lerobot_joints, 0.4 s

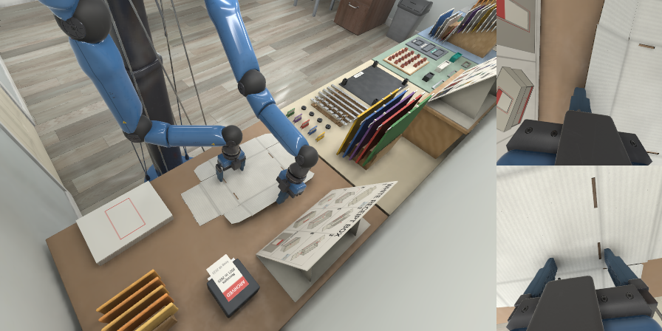R joints -35 -2 98 0 -96 53, 362 -20 15, 0 0 -100, -31 -95 0, 92. L joints -17 37 45 18 -81 -94, 599 -11 43, -6 -30 -95, -95 31 -4, 0. Torso joints 720. Base. Camera 735 -501 914, -30 50 -81, 80 60 7
{"right_j1.pos": -34.7, "right_j2.pos": -2.1, "right_j3.pos": 98.2, "right_j4.pos": 0.0, "right_j5.pos": -96.2, "right_j6.pos": 52.8, "right_grip.pos": 98, "left_j1.pos": -16.7, "left_j2.pos": 37.0, "left_j3.pos": 44.8, "left_j4.pos": 17.8, "left_j5.pos": -80.7, "left_j6.pos": -94.4, "left_grip.pos": 0, "t1.pos": 720.2, "forward.pos": 0.0, "left.pos": 0.0, "turn_left.pos": 0.0}

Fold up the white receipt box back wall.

{"right_j1.pos": -34.9, "right_j2.pos": -1.7, "right_j3.pos": 95.7, "right_j4.pos": -0.5, "right_j5.pos": -94.8, "right_j6.pos": 53.5, "right_grip.pos": 100, "left_j1.pos": -16.5, "left_j2.pos": 32.9, "left_j3.pos": 57.0, "left_j4.pos": 18.0, "left_j5.pos": -94.5, "left_j6.pos": -89.3, "left_grip.pos": 1, "t1.pos": 718.9, "forward.pos": -0.1, "left.pos": 0.0, "turn_left.pos": 0.0}
